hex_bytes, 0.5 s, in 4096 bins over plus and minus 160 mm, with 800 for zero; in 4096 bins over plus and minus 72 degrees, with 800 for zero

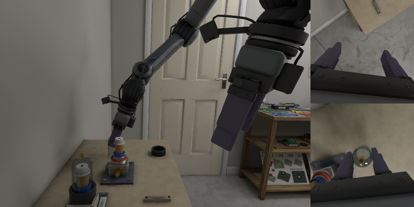R -148 278 665, -35 94 1, 3 0 100, 43. L 129 91 279, -20 97 15, 61 0 79, 94. Base. Camera 344, 1 19 98, 100 -4 0

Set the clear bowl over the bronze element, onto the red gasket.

8966CE5178238007A098B800800800800800800000800800800
